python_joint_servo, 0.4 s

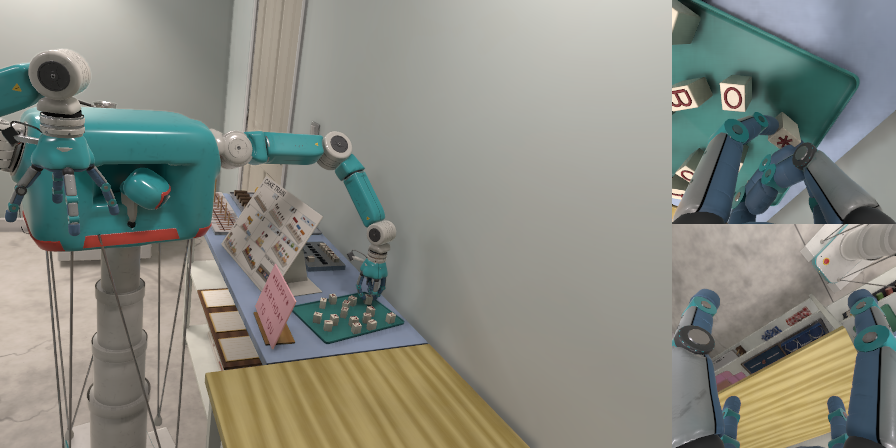R joints 91 52 -50 93 103 -116 -24, 442 -197 441, 0 0 -100, 0 100 0, 126, tips 0 -73 123, 72 0 123, 0 72 123, -72 0 123. L joints 23 95 -70 81 -72 45 143, 272 669 35, 0 0 -100, -92 39 0, 0, tips 0 -24 80, 15 0 124, 0 5 96, -15 0 125. Torso joints 538. Base. Camera 1288 -327 759, -73 59 -34, 58 80 15
right.servo_j([1.596, 0.902, -0.864, 1.631, 1.805, -2.017, -0.419])
right.gripper.move(0.126)
right.move_thumb(0.000, -0.073, 0.123)
right.move_index(0.072, 0.000, 0.123)
right.move_middle(0.000, 0.072, 0.123)
right.move_ring(-0.072, 0.000, 0.123)
left.servo_j([0.405, 1.659, -1.214, 1.421, -1.260, 0.777, 2.501])
left.gripper.move(0.000)
left.move_thumb(0.000, -0.024, 0.080)
left.move_index(0.015, 0.000, 0.124)
left.move_middle(0.000, 0.005, 0.096)
left.move_ring(-0.015, 0.000, 0.125)
torso.move(0.538)
base.move(0.000, 0.000, 0.000)

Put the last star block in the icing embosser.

right.servo_j([1.596, 0.903, -0.864, 1.632, 1.806, -2.017, -0.418])
left.servo_j([0.386, 1.786, -1.199, 1.520, -1.202, 0.783, 2.486])
left.move_thumb(0.000, -0.024, 0.084)
left.move_index(0.003, 0.000, 0.117)
left.move_middle(0.000, 0.012, 0.085)
left.move_ring(-0.002, 0.000, 0.119)
